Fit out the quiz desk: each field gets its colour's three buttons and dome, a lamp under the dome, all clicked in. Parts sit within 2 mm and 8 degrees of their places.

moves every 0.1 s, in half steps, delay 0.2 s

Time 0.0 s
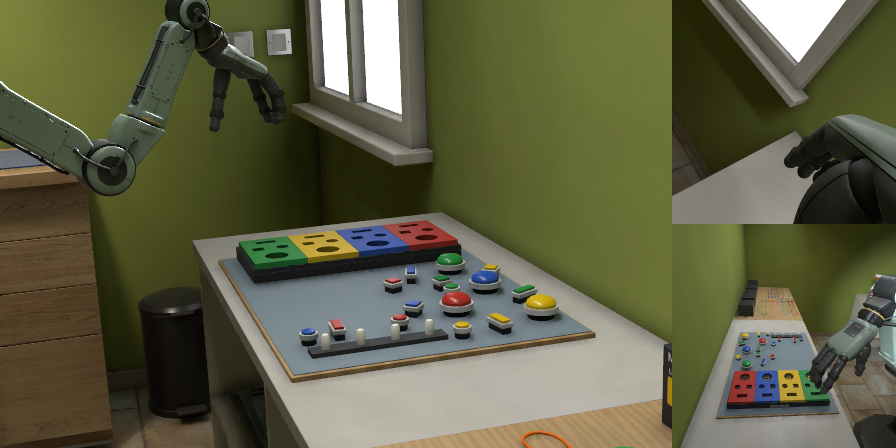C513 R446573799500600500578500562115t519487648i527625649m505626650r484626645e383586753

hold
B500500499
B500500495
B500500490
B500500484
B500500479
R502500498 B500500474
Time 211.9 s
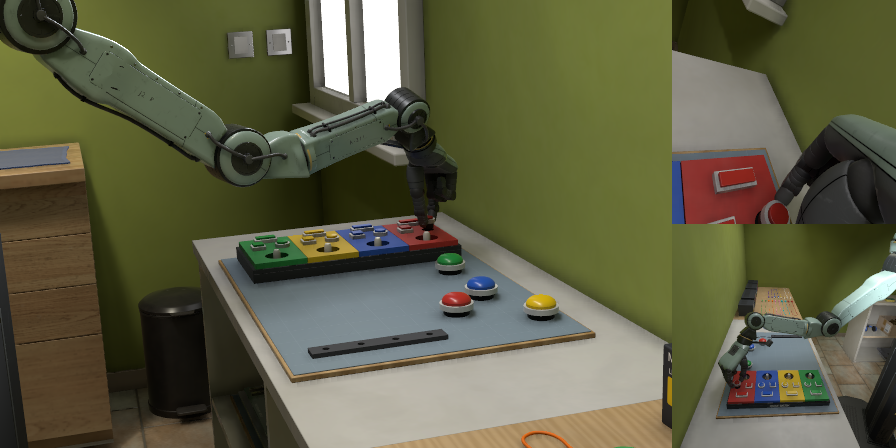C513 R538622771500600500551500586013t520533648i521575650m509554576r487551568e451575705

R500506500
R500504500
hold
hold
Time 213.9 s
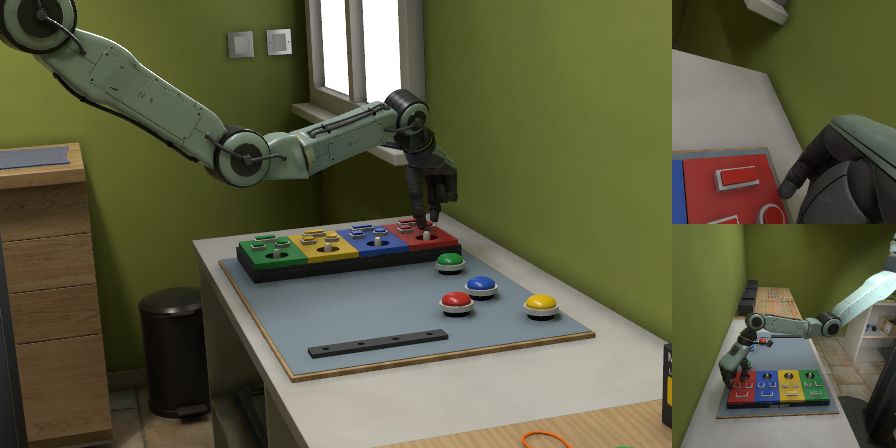C513 R538622771500600500551500586022t520527649i520585650m508552589r487549579e451576705

R482498468
R488506482
R497514495
R504520501
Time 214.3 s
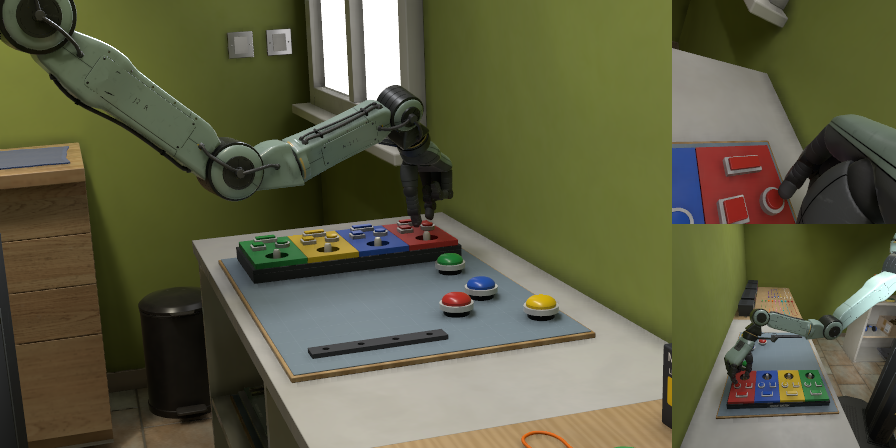C513 R535620765500600500551499586022t520528649i520585650m508552589r487548579e447581701

R504528501i499500500
R502536499
R501544498
R501544496495500505500i499504501
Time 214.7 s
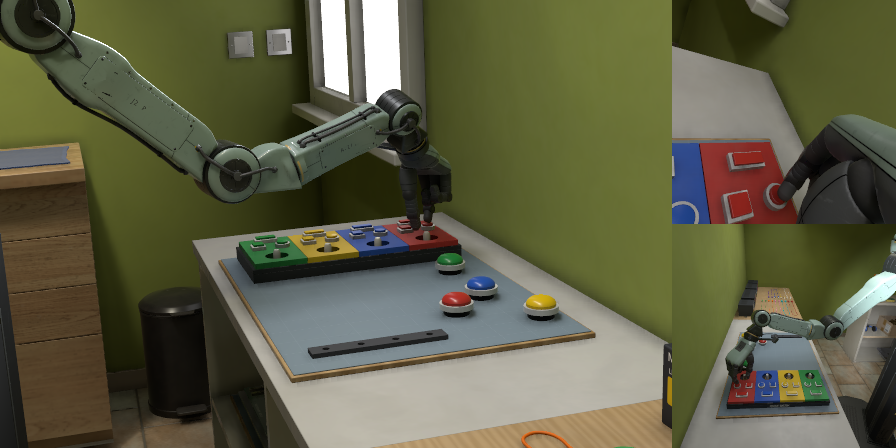C513 R535621765501600502550498586021t520528649i521582649m508552589r487548579e447581700

R499540496
R498526493i498507502
R496510493i498508502
R497498495i498507502
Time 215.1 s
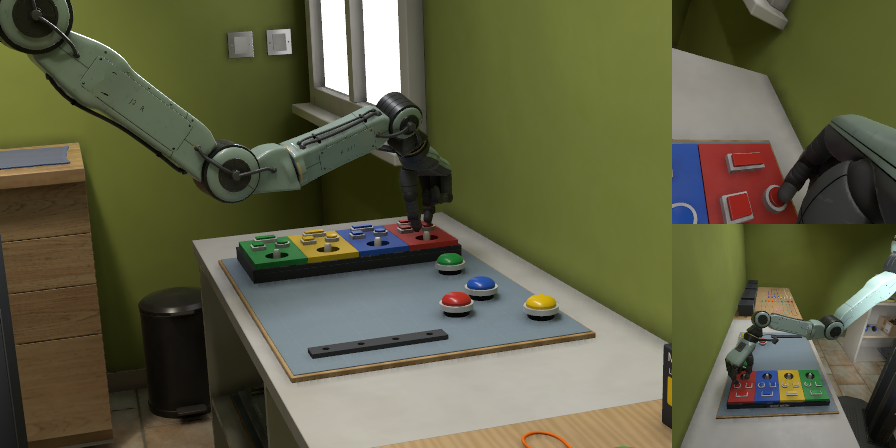C513 R535622765502600503550496586020t520528649i521580648m508552589r487548579e447581700

R499488498
R500486500
Ri500498500
Ri501497499
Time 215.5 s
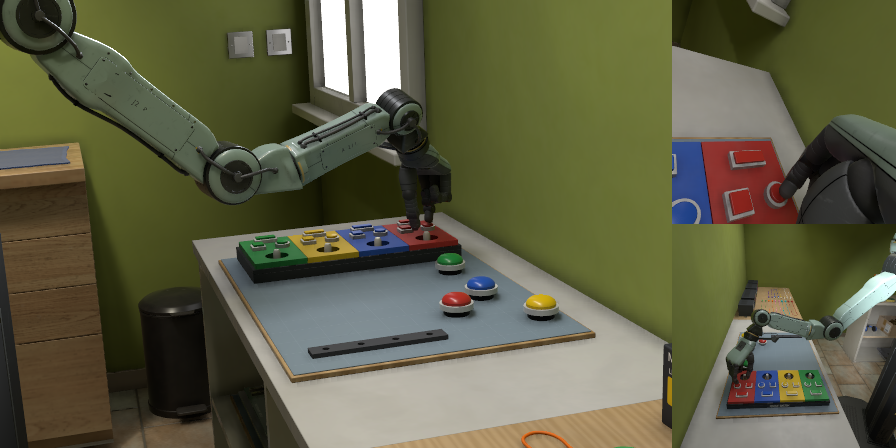C513 R535621764500600501550499586023t520528649i519588651m508552590r487548579e447582700

Ri501497499
hold
hold
R503494490t500496500i499504500
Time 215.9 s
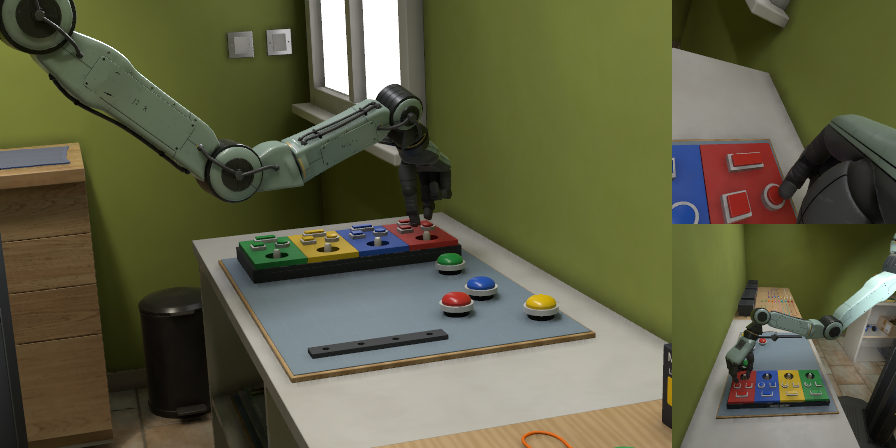C513 R535620764500600500550500586022t520528649i520585650m508552590r487548579e447581701

R506488479t500493500i499507500
R512488458500506500500t500490500i499510500
R518492435500512500500t500489500i500510500
R521498417500518500500t500489500i500510500
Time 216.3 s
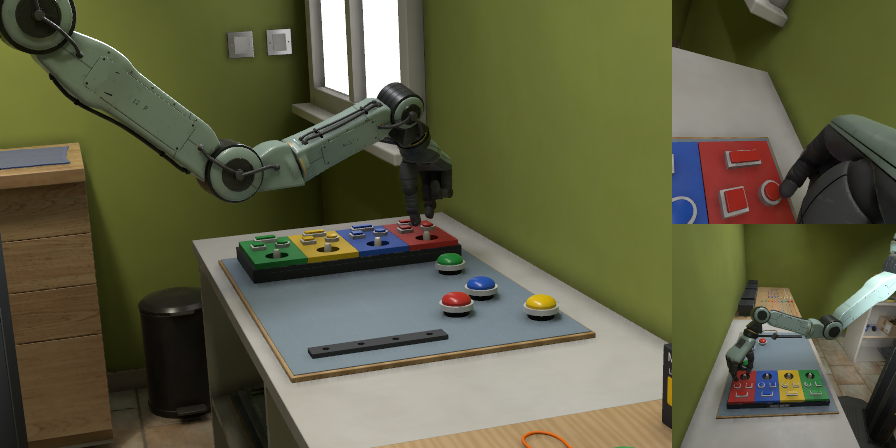C513 R535618762500600500550500586028t519524649i520589650m508552590r487548579e448581700

R523500409500522500500t500489500i500510500
R524504407500524500500t500489500i500510500
R525506411500522500500i500507500
R521516427500516500500
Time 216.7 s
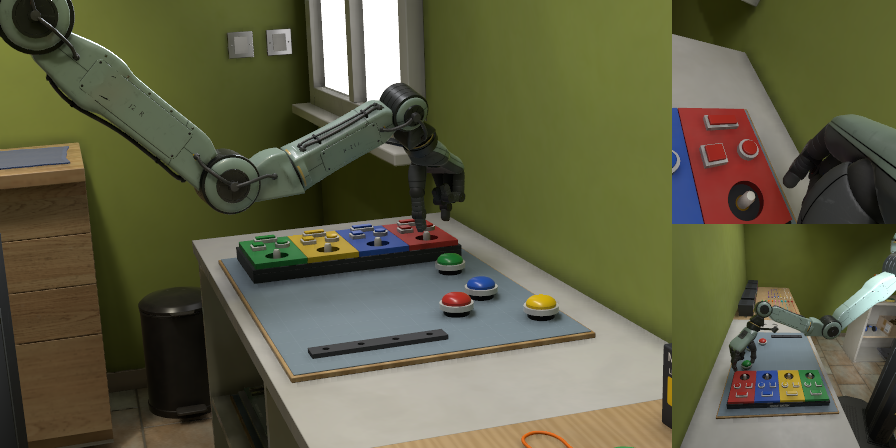C513 R540618745500600500561500579048t519510649i519602650m508552590r487548579e447585692

R516522444498510499500
R509524469498506499500
R503522488
hold
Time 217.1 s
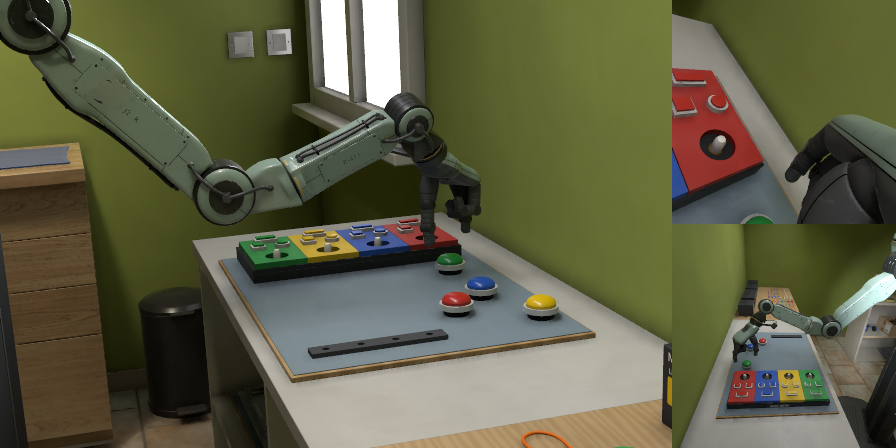C513 R544620729500600500571500571059t519503649i519609650m508552590r487548579e446587685

R500504500
R500500500
hold
R500500500t500502500i500499500
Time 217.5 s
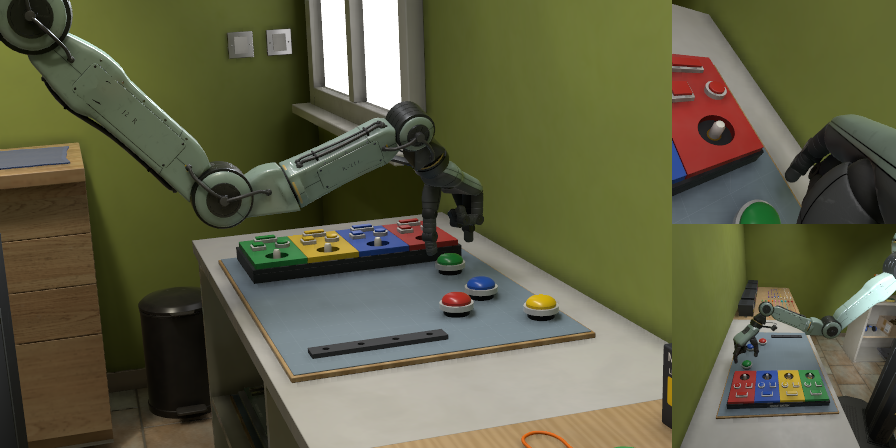C513 R545624727500600500572500570059t519503649i519609650m508552590r487548579e445588684

R500508500t500505500i500496500
R500516500t500505500
R498524499t500505500i500496500
R498528499t500504500i500496500
R500528500t500504500i500496500
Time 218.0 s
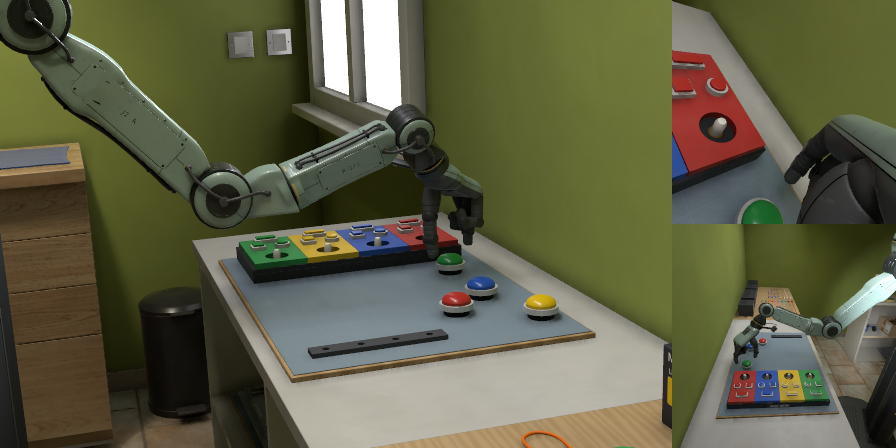C513 R545625727500600500571500570053t519507649i519606650m508552590r487548579e445588684

R500524500t500504500i500496500
R500518500t500504500i500496500
R500512500t500504500i500495500
Rt500504500i500495500
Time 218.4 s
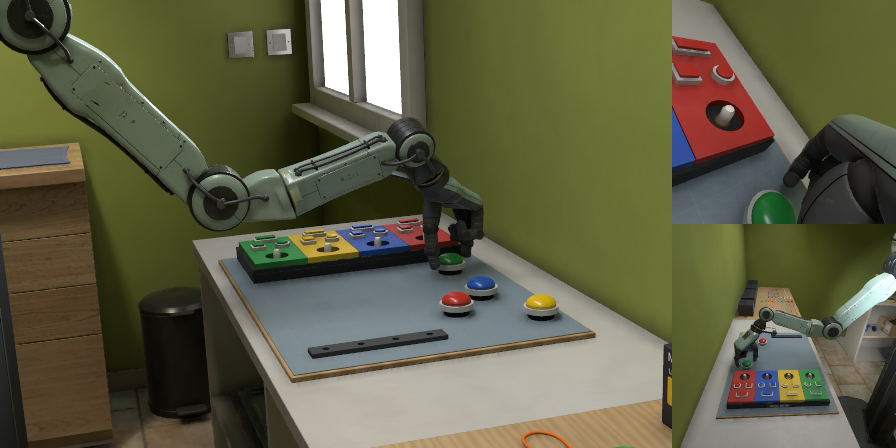C513 R545631727500600500571500570046t519512649i519601650m508552590r487548579e444589684

Rt500504500i500495500
Rt500504500i500495500
Rt500504500i500495500
Rt500504500i500495500
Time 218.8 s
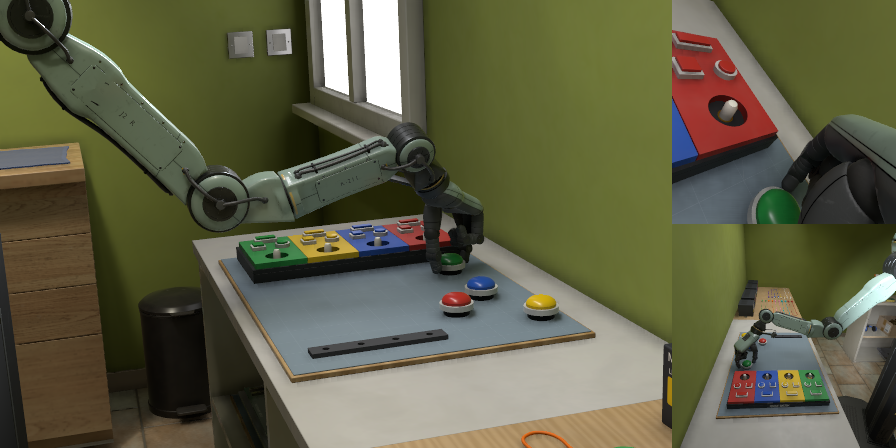C513 R545633727500600500571500570038t519517649i519595650m508552590r487548579e444589684

Rt500504500i500494500
Rt500504500i500494500
Rt501504499i501494499
R500498500t502514498i502486497m500500497r500500497
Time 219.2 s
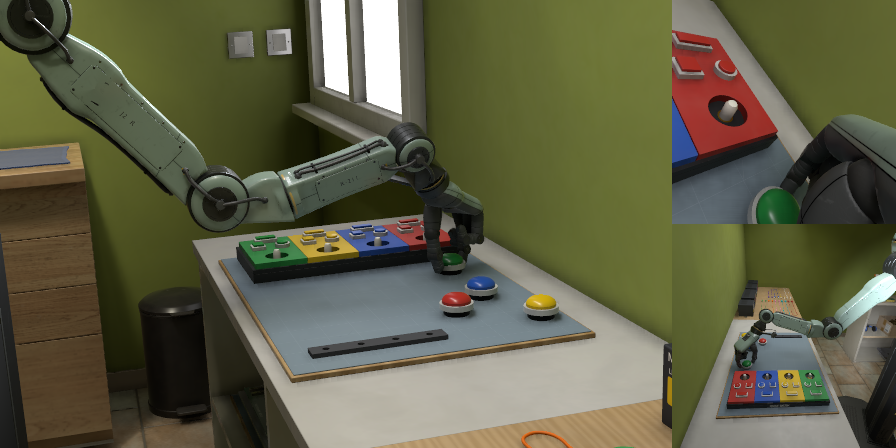C513 R545633727500600500571500570031t519521649i519589650m508552589r487548579e443589684

R498488501t502524495i503477494m500500496r500500496
R496472501t502526495i503476494m500500496
R481450503t502527494i503475494m500500496r500500497
R459436505498500499500m500500496r500500497
R434442506496498499500m500500496r500500497
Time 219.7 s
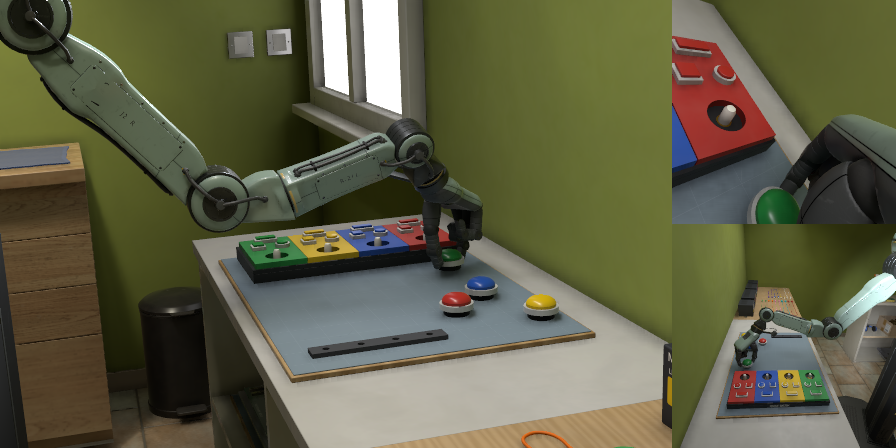C513 R544630727500600500571500570029t520522648i520587650m508552586r487548576e443589684

R414456511496498499500m500500496r500501497
R403474512495500496500m500500496r500501497
R397486513495500496500
R392496513495500496500m500501497r500501497
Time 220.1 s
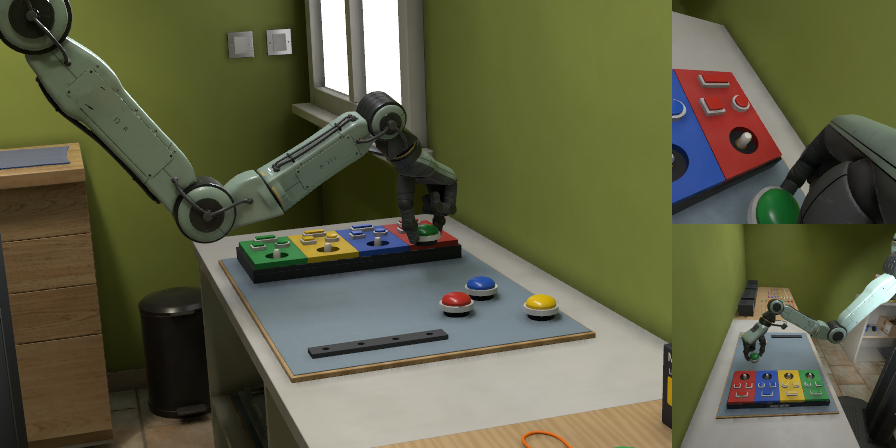C513 R531618729502600498571500570028t520522648i519587650m508552580r487549572e436595685

R392500515493500496500
R392502513492500498500
R392500513492500498500m500501499r499502499
R392502513493498496500
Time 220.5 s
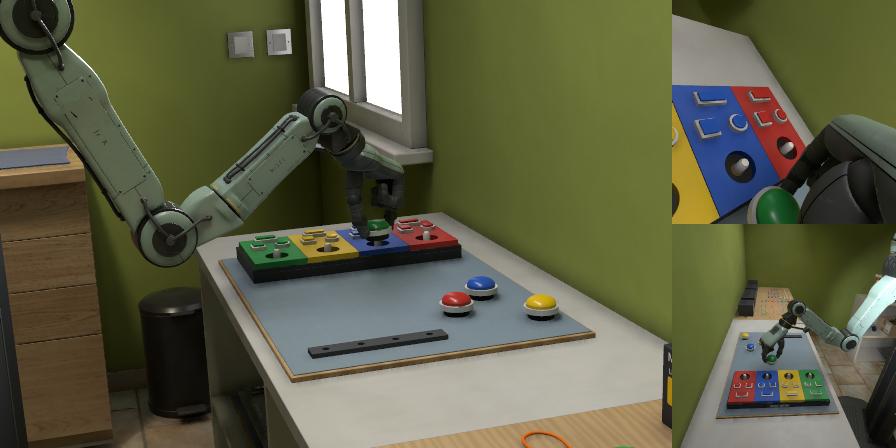C513 R508616731507600494571499570029t520522648i519587650m508553576r487550568e418604684

R392502513495498496500
R392502513494500498500
R397502513496500499500
R410506510498500499500
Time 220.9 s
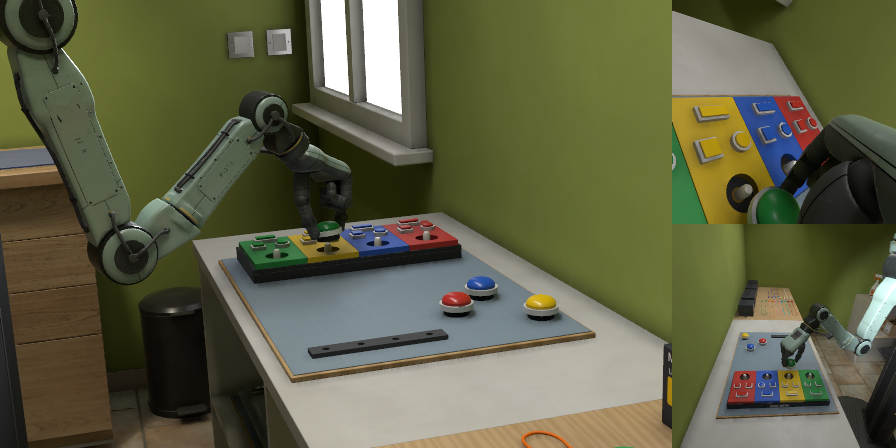C513 R485616734511599490571499570029t520523648i519587650m508554575r486552567e401610681

R429514509
R457520507
R483522501
R496514501
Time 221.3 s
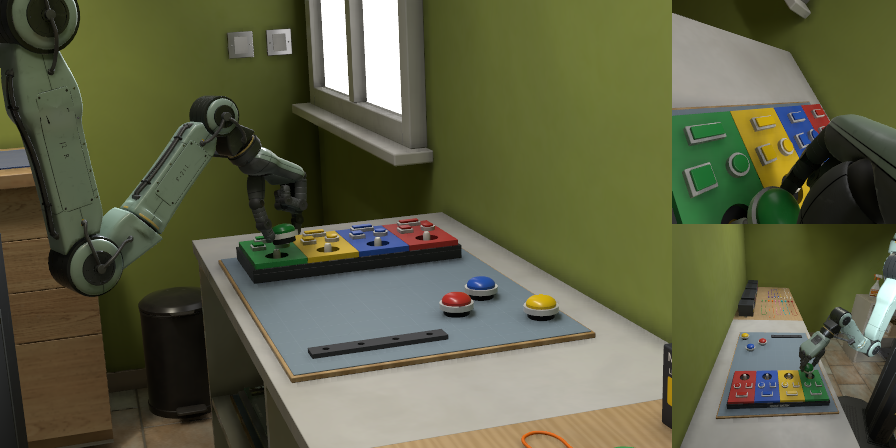C513 R466617736513598488571500570029t520523648i519587650m508554575r486552567e387612676

hold
hold
R500506500
R500512500498500499500
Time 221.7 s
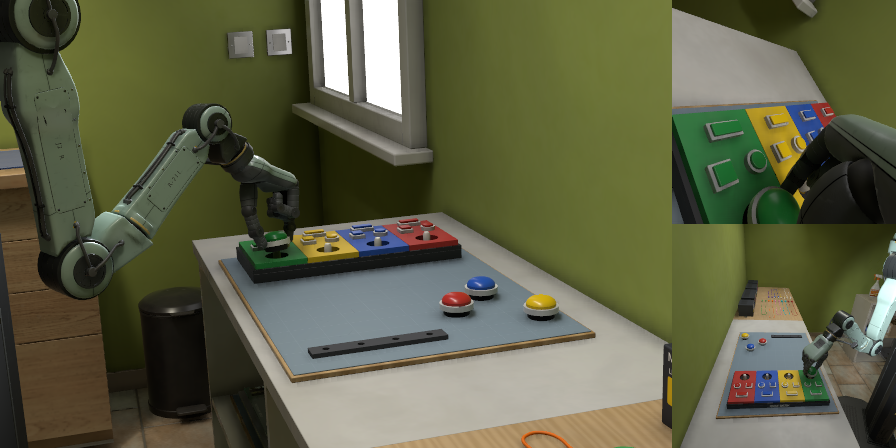C513 R463620737512598488571500570029t520523648i519587650m508554575r486552567e385612674

R500512500
R499510502
R500508500505500504500
R502506499510500509500
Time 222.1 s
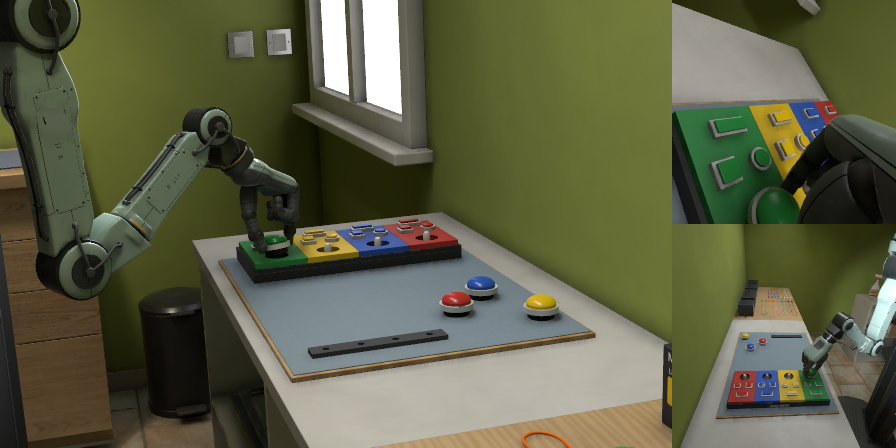C513 R463622737512598487571501570029t520523648i519587650m508554575r486552567e384613673

R505506495517500515500
R507504491520500518500
R505502495513500514500
R502500499
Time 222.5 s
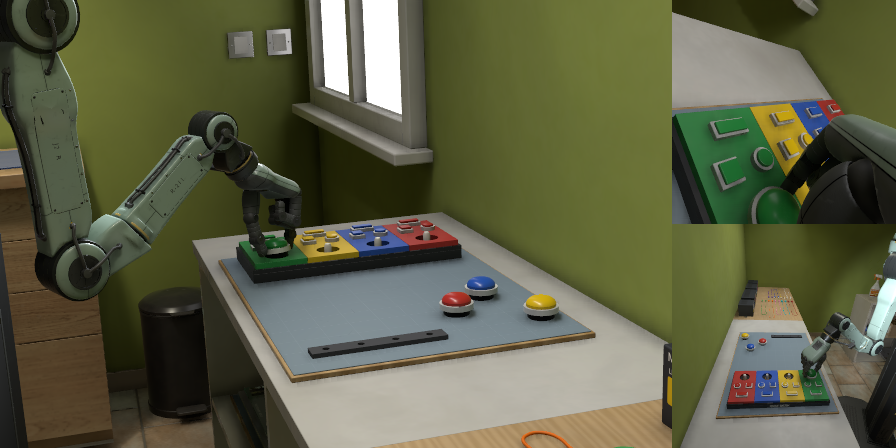C513 R463624737506600494571500570029t519522648i519587650m508554575r486552567e384613673

hold
hold
Rt500513498i502487498
R500502500t499500500i500499500
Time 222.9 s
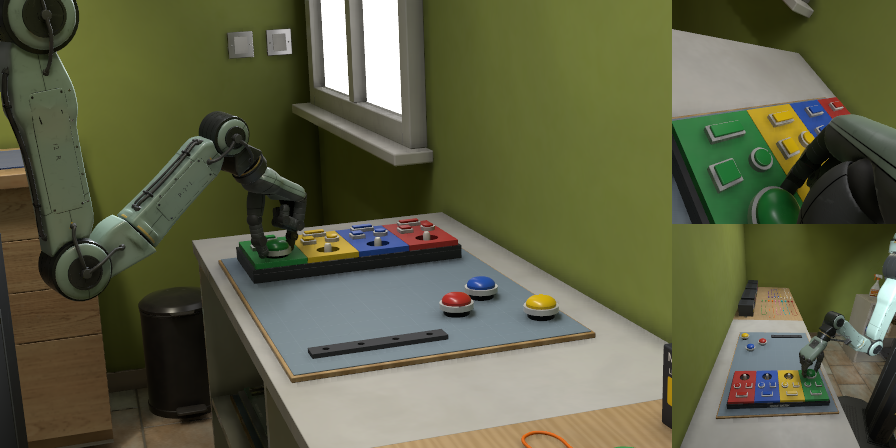C513 R464624736500600499571501570029t519523648i519587650m508554575r486552567e385613673

Rt500499500i500501500
hold
Rt501500500
Rt500499500i500501500
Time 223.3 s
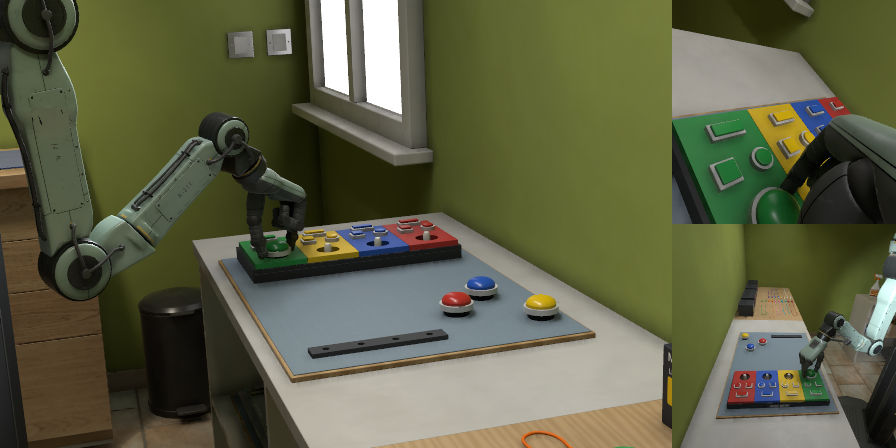C513 R464624736500600499571501570032t519520649i519589650m508554575r486552567e384613673

Rt500496500i500505500m500500501r500500501
Rt500492500i500510500m500499506r500498505
Rt500494500i500508500m500499507r500499506
Rt500498500i500503500m500500507r500499506
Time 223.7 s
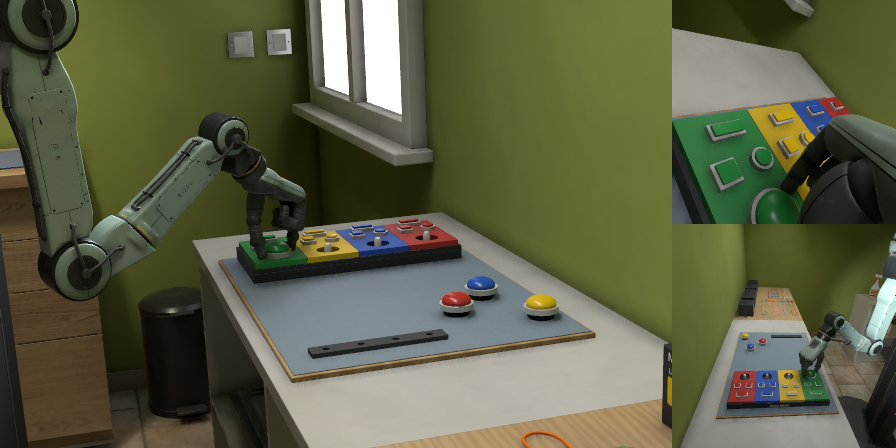C513 R464624736500600499571501570037t519518649i519593650m508554576r486552568e384613673

R500498500m500500507r501499506
R500488500m500499506r501498505
R499478498m500499504r500498504
R493474494m500500502r500499502
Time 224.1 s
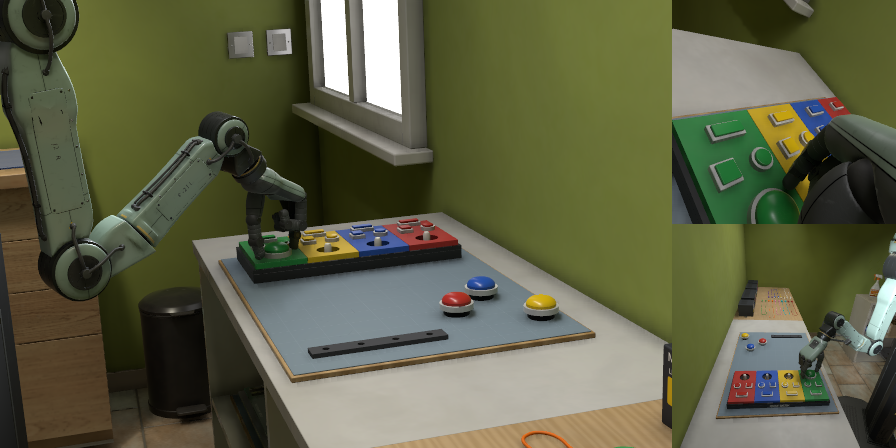C513 R464624736500600499571501570043t519514649i519598650m508553586r486550577e384613673

R487474486
R478478475
R469486469502500501500
R471494471
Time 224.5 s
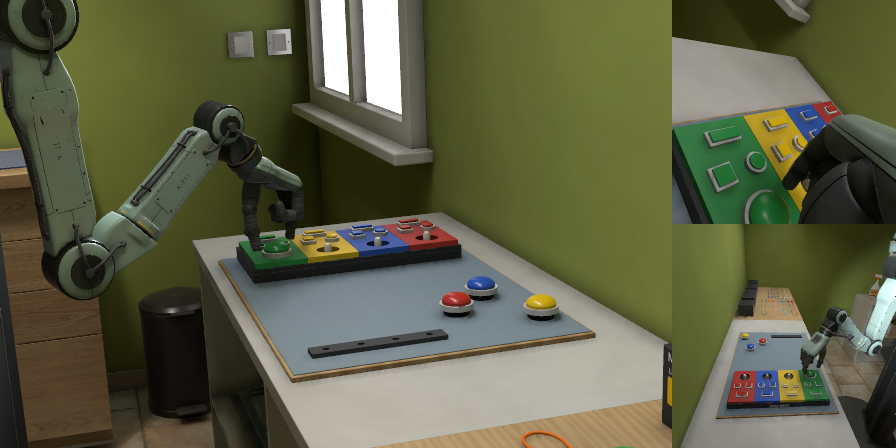C513 R462618734500600500571500570042t519514649i519598650m508553589r487548579e386612673

R477500477
R489506487
R499514496
R502520501
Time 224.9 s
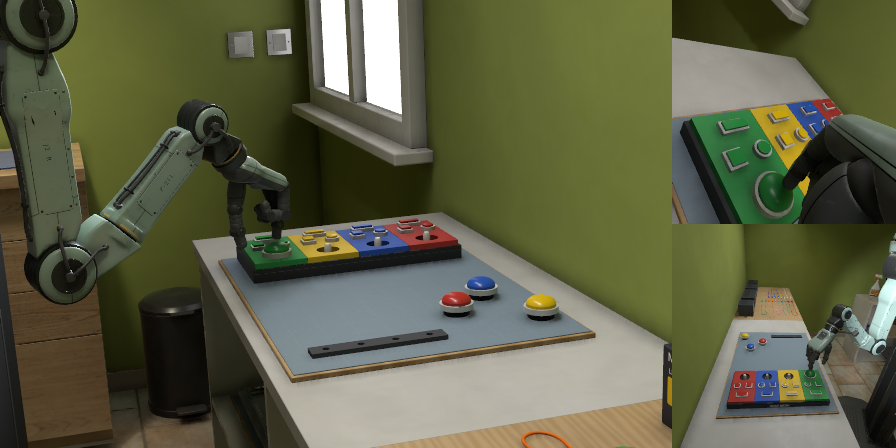C513 R456617728500600501571500570042t519514649i519598650m508553589r487548579e380613670

R502528501
R502536501498500501500
R502542499i501502500
R502542499
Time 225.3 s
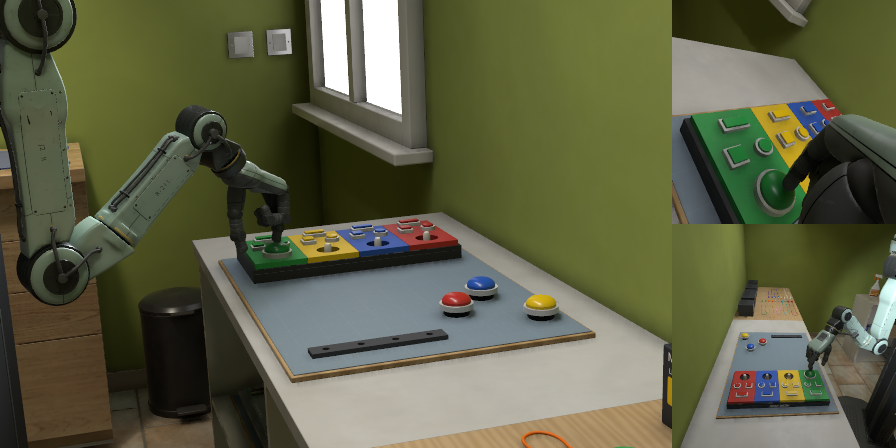C513 R456619728502600503571497570041t519514649i519596650m508553589r487548579e377612668

R501538498i500505501
R499522498
R499506498i500506502
R500494500i500505502
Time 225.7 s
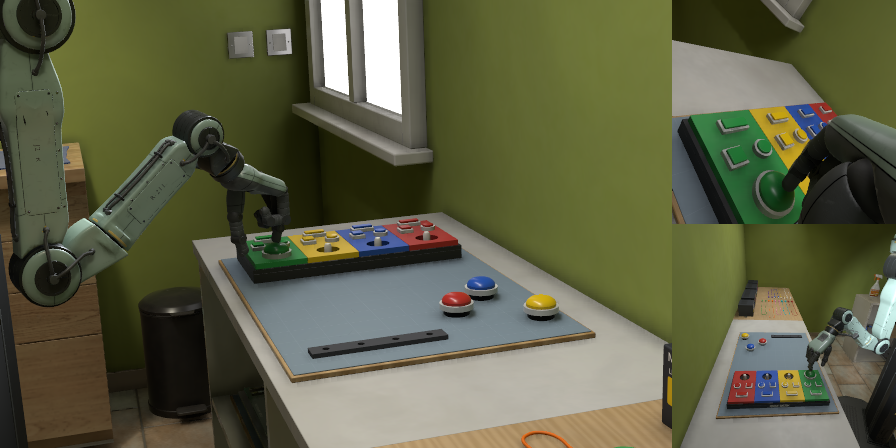C513 R457619728504600505571494570041t519514649i520595649m508553589r487548579e374612667

R500484500i500505501
R499484502i500501500
Ri500497499
hold
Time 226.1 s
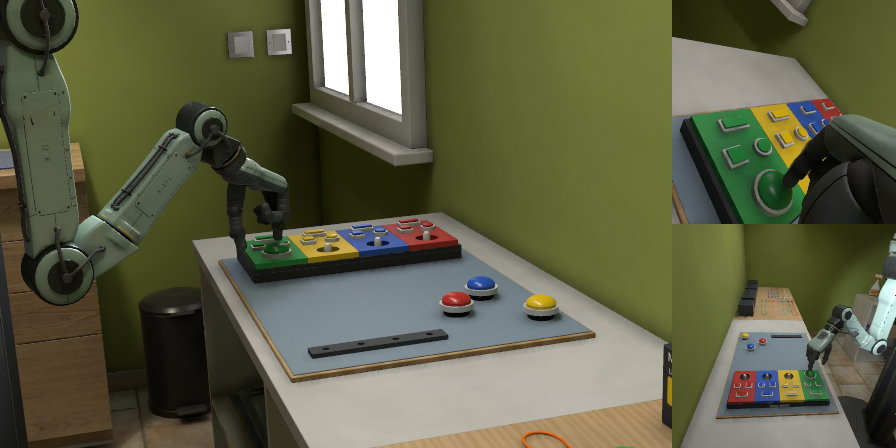C513 R456617728501600501571499570044t519514649i519601651m508553589r487548579e378613669

hold
hold
hold
R506492493t500497500i500503500
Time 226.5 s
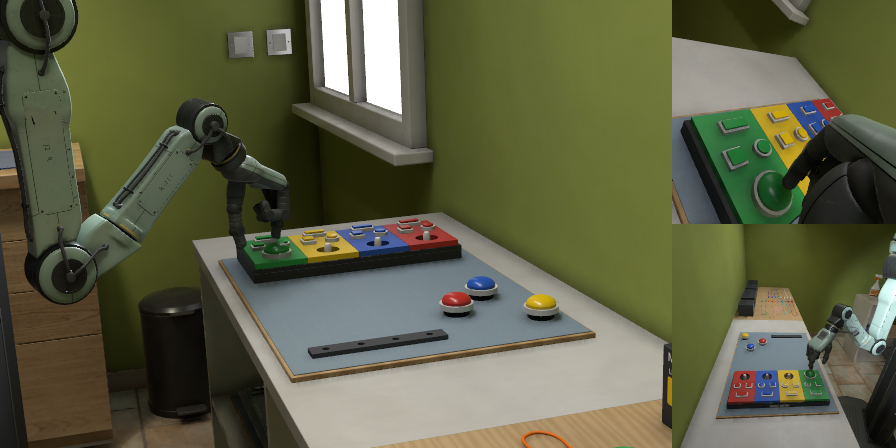C513 R456617728500600500571500570042t519514649i520598650m508553589r487548579e379613670

R520484487t500493500i500507500
R545486473t500490500i500510500
R570492459500502500500
R584496451500504500500i500504500
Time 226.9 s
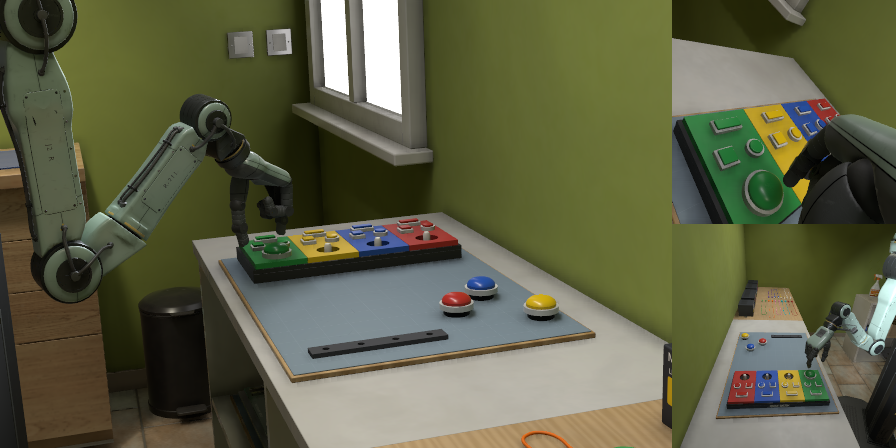C513 R459614726500600500571500570050t519509649i519603650m508553589r487548579e382613671

R590498446500508500500
R590500444498512499500
R590500444498512499500
R590500444499514498500
